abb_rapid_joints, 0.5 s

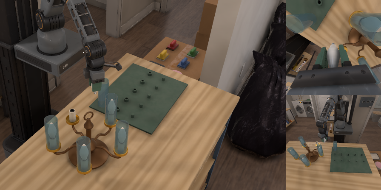R joints 26 25 104 0 51 -78, 466 -195 230, 0 0 -100, 79 -61 0, 32. Torso joints 588. Base. Camera 1190 -1239 1259, -33 69 -64, 87 49 9
MoveAbsJ [25.7,24.9,103.7,0.1,51.2,-78.1], vmax, fine, tool0;
g_MoveTo 32.5;
Set_torso [587.6];
Set_base [0.0,0.0,0.0];

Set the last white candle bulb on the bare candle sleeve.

MoveAbsJ [30.5,24.7,101.7,0.0,53.6,-106.2], vmax, fine, tool0;
g_MoveTo 28.4;
Set_base [0.3,0.0,0.0];
